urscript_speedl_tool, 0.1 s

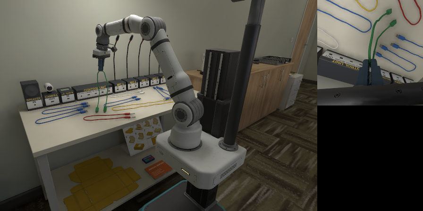R -351 252 1165, -17 98 7, -35 0 -94, 4. Base. Camera 1301, 1 38 92, 100 -3 0

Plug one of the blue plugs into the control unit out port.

speedl(in_tool([0.075, 0.185, -0.061, 0.00, -0.02, 0.16]), a=5)
rq_move(255)
set_base([0.000, 0.000, 0.00])
